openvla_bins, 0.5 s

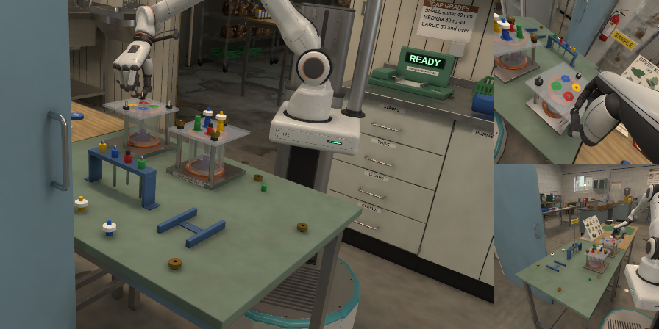R -368 -230 1712, 3 94 33, -37 31 -87, 4, tips 24 46 155, 26 81 157, 9 62 96, -14 59 85, -30 57 77. Base. Camera 611, 11 -92 -37

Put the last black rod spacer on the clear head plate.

128 127 128 128 128 128 12 128 124 129 128 132 129 128 128 128 128 128 129 128 128 128 128 128 128
